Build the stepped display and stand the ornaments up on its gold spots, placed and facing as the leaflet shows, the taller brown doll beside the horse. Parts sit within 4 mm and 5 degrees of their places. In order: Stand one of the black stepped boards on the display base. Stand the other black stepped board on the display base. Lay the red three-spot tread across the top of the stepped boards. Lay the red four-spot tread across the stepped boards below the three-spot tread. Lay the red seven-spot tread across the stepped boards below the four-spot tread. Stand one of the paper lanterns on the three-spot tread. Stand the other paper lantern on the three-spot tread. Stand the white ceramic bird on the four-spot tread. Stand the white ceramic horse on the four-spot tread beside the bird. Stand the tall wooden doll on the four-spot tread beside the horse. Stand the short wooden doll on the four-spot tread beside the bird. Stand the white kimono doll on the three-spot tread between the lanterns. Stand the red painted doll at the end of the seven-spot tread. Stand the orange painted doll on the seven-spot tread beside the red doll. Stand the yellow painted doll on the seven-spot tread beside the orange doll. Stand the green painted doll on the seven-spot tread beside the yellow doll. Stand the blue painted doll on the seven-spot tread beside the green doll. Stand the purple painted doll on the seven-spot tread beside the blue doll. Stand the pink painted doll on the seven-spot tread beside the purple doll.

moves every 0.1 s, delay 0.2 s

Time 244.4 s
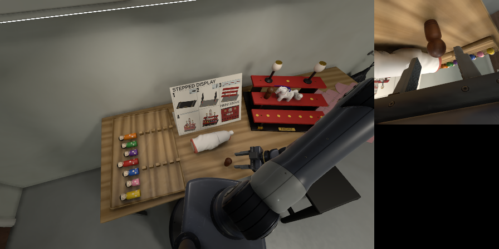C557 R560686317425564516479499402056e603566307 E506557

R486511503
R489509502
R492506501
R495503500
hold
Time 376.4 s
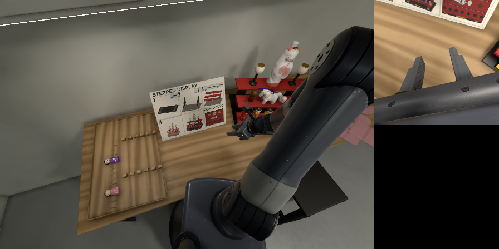C557 R552663348456583533560500580042e565536301 E506557

R449493491495486494500
R449493490495487495500
R450493489496488495500
R449493489497487495500
R450493489497488495500
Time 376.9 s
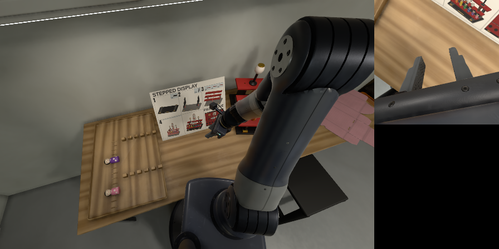C557 R524660343461591513537503593042e545531298 E506557

R450494489497489495500
R450494490498489495500
R450494490499489495500
R450495491499490495500
R450496492499491495500
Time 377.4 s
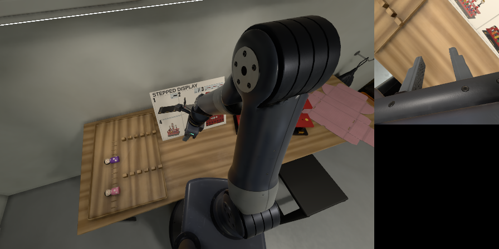C557 R492657336471596499514505599042e526530293 E506557

R450496494500491496500
R449497495500492496500
R449498495500493496500
R449500495501493496500
R449502495501493496500
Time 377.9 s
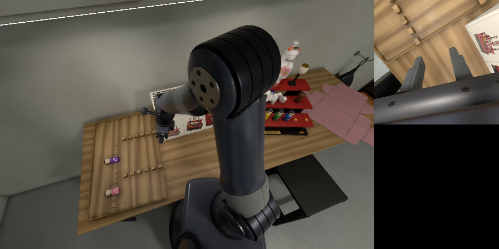C557 R464655332481598494497505600042e511535293 E506557

R450503496501494496500
R449505496502494497500
R450507494502495497500
R451509493502495497500
R451512492502495497500
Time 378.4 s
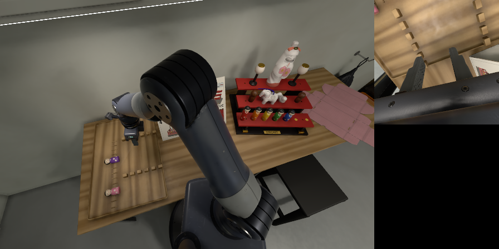C557 R436657330490599495485503599042e492546294 E506557

R453516491502496497500
R455521489502496497500
R458526488502496497500
R465532489502497498500
R474537491501498499500
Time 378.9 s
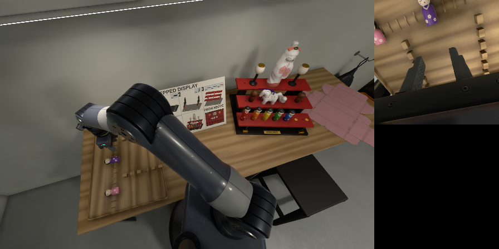C557 R412665325497600498478501598042e477560294 E506557

R485536495501499499500
R495533498
R500523500
R501515500
R501507500
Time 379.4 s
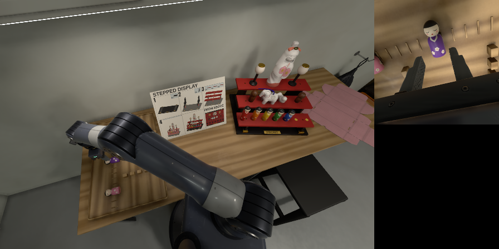C557 R399685321501600500475500597042e465581293 E506557

hold
hold
hold
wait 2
R502499499
hold
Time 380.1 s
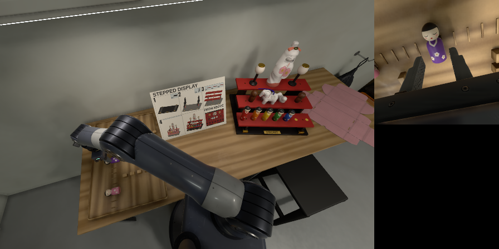C557 R399688321500600500475500597042e464582294 E506557

hold
hold
R501505499
R501512499
R501517499500500501500
R501519499
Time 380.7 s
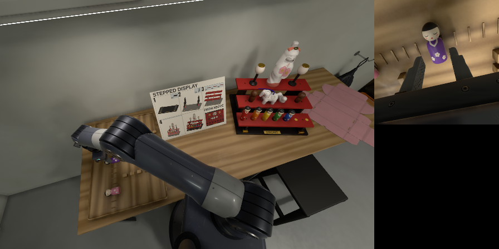C557 R400691321500600500475500597042e464583294 E506557

R502519499
R501517499
R501513500
R501509500
R501504500
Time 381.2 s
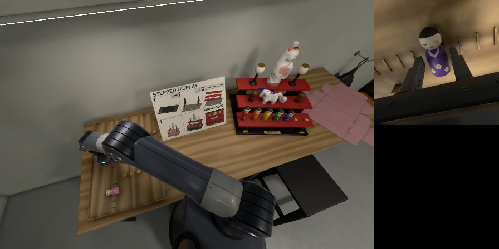C557 R400700321499600500475500597042e462590295 E506557

hold
hold
R501499500500500500460
R501499500500500500460
R501499499500500500460
hold
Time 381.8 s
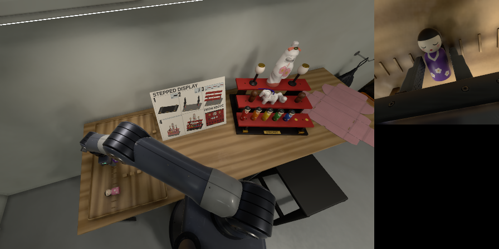C557 R400702321499600500475500597036e462591295 E506557

hold
hold
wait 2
R501492500
R501483500
R503476501
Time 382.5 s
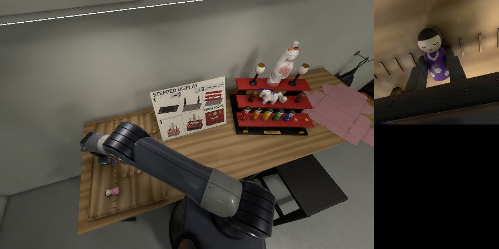C557 R400701321499600500475500597031e462590294 E506557

R506472501
R513468503
R521465506
R530464509499501500500
R538465511499502501500
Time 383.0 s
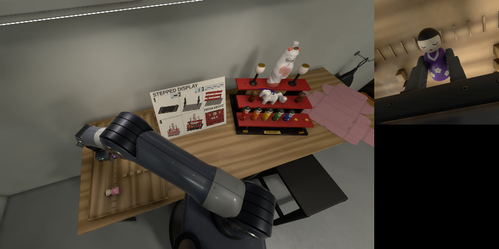C557 R404687322499600500475500597031e466579294 E506557

R542470511498502501500
R545474512498502501500
R547478512497502502500
R548480511497503503500
R548484511497504504500
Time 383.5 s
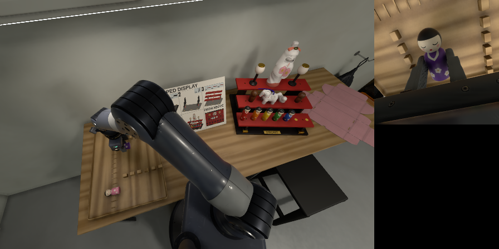C557 R428669329496600496478503598031e484554297 E506557

R550486512497505505500
R550488512497505506500
R549489512497506506500
R549491512498507506500
R550491512499507507500
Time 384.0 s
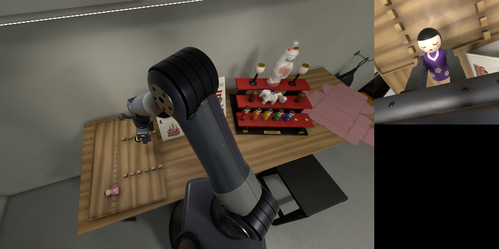C557 R454662336485598492487506599031e503542300 E506557

R551492512499508507500
R550493512500509506500
R551493512501509506500
R550493512502509506500
R551493512502510506500
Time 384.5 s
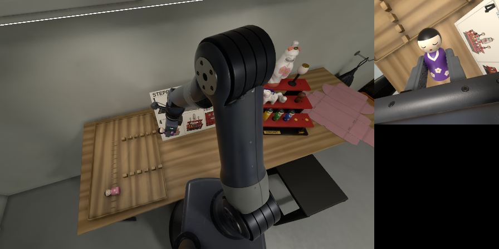C557 R479659342472596494501507600031e518536301 E506557

R550494511503510506500
R552493511503510506500
R551493510503510506500
R552493511504511506500
R551493511505511505500
